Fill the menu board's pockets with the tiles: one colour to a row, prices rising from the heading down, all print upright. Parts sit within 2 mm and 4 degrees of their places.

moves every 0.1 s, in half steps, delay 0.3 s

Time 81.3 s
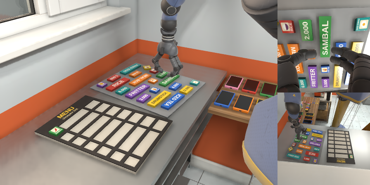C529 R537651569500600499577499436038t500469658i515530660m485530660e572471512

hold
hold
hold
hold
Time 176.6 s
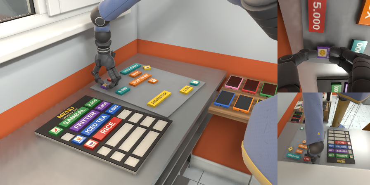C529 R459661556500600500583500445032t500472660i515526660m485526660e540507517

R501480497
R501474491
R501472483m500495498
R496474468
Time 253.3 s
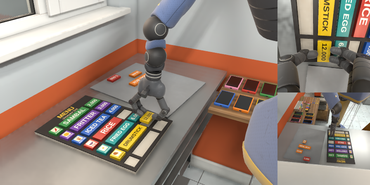C529 R511656480492600502412492546032t500472659i515527660m485527661e583492518

R504500499
R503502497500500494500
R499504498501500489500
R497502499501500491500i500496499m500494497
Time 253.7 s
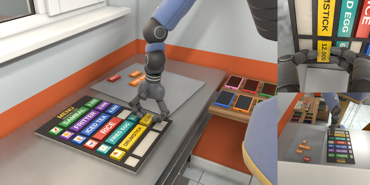C529 R511659480492600502412492546032t500472659i515527660m485527661e582493518

hold
hold
Rt500504498i500497499m500496498
R501496497t500501500i500499500m500498500
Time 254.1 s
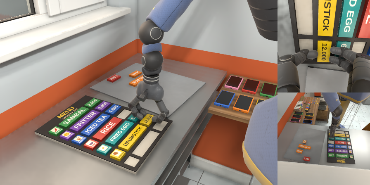C529 R511660480497600502411497546032t500472659i515527660m485527661e577494519

R501490497t500499500i500501500m500501500
R500484500t500498500i500502500m500502500
R501474504t500497500i500503500m500503500e520494498
R502466512i500502500
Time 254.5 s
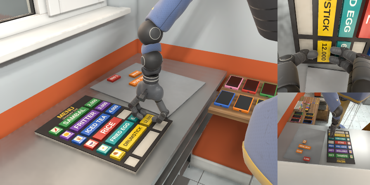C529 R511659480498600502411497546032t500472659i515527660m485527661e577494519

R503464528500502500500
R507468548
R508474571497502499500m500500499
R511478591497504499500e541482491
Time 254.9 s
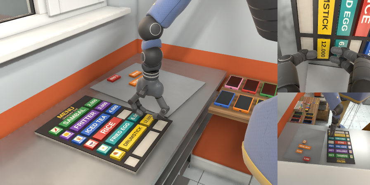C529 R511655481497600502411497546037t500470659i515529660m485529661e581492518

R512482610500506500500e539486491
R514486620500506500500e527488493
R513492626500506500500e513492496
R513496626e504500499
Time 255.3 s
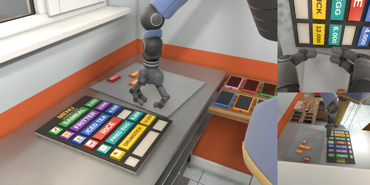C529 R512650495498600501412498548038t500469659i515529660m485529660e589487516

R512498628502504499500e494506502
R512496627502506499500e487510504
R513500624502506499500e477514507
R514502622502506499500e470518510
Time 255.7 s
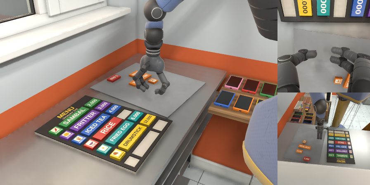C529 R515648521498600500414499551038t500469659i515529660m485529660e594484515

R512506614502506499500e466528513
R511508604502504499500
R508512584502504499500
R506512563
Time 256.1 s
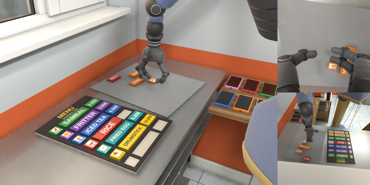C529 R518649548499600500416499555038t500469659i515530660m485529660e592485515

R503512541502502499500
R502508525
R501504510
hold
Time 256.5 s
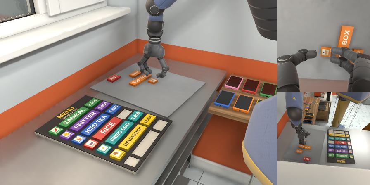C529 R520652567500600499418500557038t500469659i515530660m485529660e587490517

hold
hold
R499508496
R498518494
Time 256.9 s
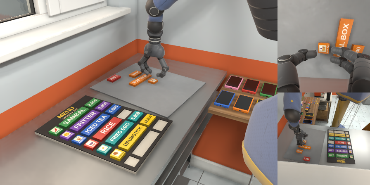C529 R520653571500600500418500558038t500469659i515530660m485529660e585491518

R496524493
R498524494
R499520496
R499514496
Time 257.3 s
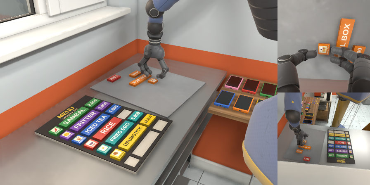C529 R520655570500600500418500558038t500469659i515530660m485529660e584492518

R499506496
R501500497
R501498497
hold
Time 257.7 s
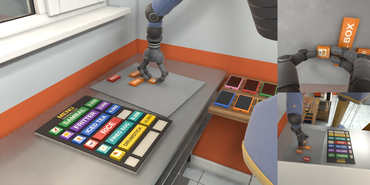C529 R519660570500600500418500558038t500469659i515530660m485529660e582495519

Rt500505500i500496500m500496500
Ri500495500m500495500
Ri500495500m500495500
Rt500499499i500499500m500499500
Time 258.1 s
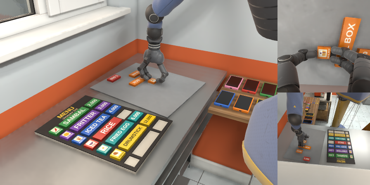C529 R520661570500600500418500558037t500469659i515529660m485529660e582495519

Rt500501498i500499499m500499499
Rt500503498i500498499m500498499
R499496498t500503499i500499499m500499499
R501488497t500504498i500497499m500497499
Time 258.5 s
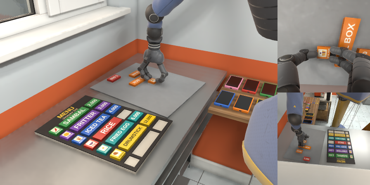C529 R519661570500600500418500558032t500471659i515526660m485526660e582495519

R501480497
R499476492500496500500t500505498i500496499m500496499
R497474484500492500500
R494476468500482500500t500506498i500495498m500495498
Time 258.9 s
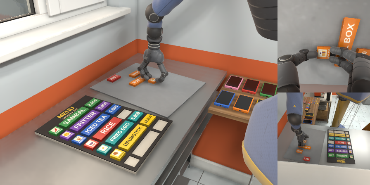C529 R520660570500600500418500558032t500472659i515526660m485526660e582495519

R493478452500472500500
R488482430502458499500
R488486411502446499500
R482488392502434499500e490476495
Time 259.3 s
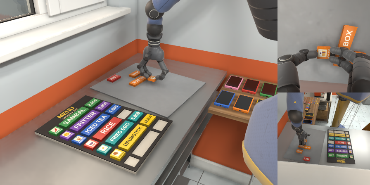C529 R519655566500600500413500550032t500472659i515526660m485526660e584491518

R481490382502426499500
R481494376502424499500
R481498376500424500500
R479498376500424500500e470492499
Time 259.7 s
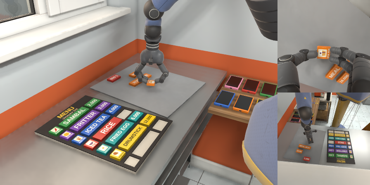C529 R516653547500600502401499510032t500472659i515526660m485526660e584484516

R480498380501426497500e469498502
R480498378501424497500e463502503
R481498378501424497500e457504503
R481498376501424497500e456512506
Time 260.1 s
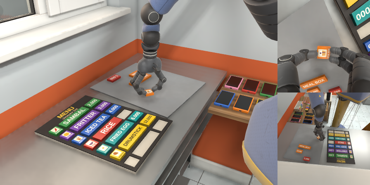C529 R512652521499600503410500456032t500472659i515526660m485526660e580478515

R481498376501424497500e454520507
R480496378501426497500e454526508
R481498376501426497500
R481498378501424497500
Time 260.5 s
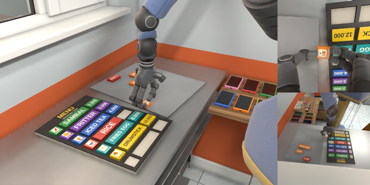C529 R508652496499600504447503415032t500472659i515526660m485526660e573478515

R482500380501424497500
R481498378503424497500
R483498377503426497500e427576507
R481498378503426497500e422588504
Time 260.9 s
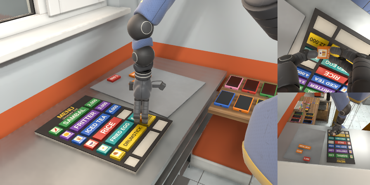C529 R504652471499600504500504400032t500472659i515526660m485526660e562485516

R481498378503426497500e413598499
R484500385503430495500
R486502397503438495500
R490500417503450497500
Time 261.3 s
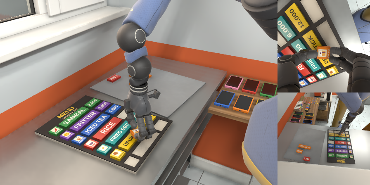C529 R499652445498600506553506415032t500472659i515526660m485526660e546500518

R492500435502460499500
R497500457502474499500
R499500471502484499500
hold
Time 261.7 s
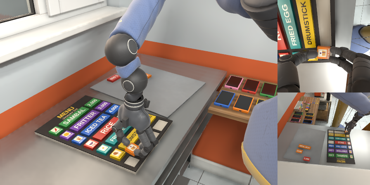C529 R496653426498600506583505445032t500472659i515526660m485526660e527521515

R501498496500498500500
hold
hold
hold
